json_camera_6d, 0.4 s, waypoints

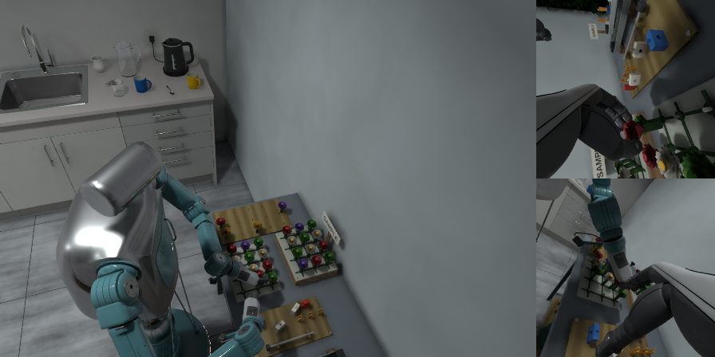R -63 473 1269, -4 51 86, 12 -85 51, 96, tips 15 -12 123, 21 106 124, 4 106 125. L -40 393 1474, 37 10 92, -81 -44 38, 34, tips 14 -21 124, 21 -70 126, 4 -69 125. Base. Camera 1424, 6 -71 -70
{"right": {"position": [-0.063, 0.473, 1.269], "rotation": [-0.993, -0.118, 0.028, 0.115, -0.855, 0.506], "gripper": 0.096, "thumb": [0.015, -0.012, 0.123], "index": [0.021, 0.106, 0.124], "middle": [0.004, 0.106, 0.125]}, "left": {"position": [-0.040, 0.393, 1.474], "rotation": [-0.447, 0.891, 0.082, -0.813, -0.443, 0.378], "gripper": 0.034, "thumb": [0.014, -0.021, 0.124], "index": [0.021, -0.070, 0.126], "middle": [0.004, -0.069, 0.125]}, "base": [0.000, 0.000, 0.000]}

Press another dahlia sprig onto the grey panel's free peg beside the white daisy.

{"right": {"position": [-0.062, 0.473, 1.269], "rotation": [-0.993, -0.117, 0.028, 0.115, -0.855, 0.506], "gripper": 0.096, "thumb": [0.015, -0.012, 0.123], "index": [0.021, 0.106, 0.124], "middle": [0.004, 0.106, 0.125]}, "left": {"position": [-0.042, 0.410, 1.484], "rotation": [-0.448, 0.890, 0.084, -0.811, -0.444, 0.381], "gripper": 0.019, "thumb": [0.015, -0.025, 0.124], "index": [0.021, -0.068, 0.125], "middle": [0.004, -0.069, 0.125]}, "base": [0.000, 0.000, 0.000]}
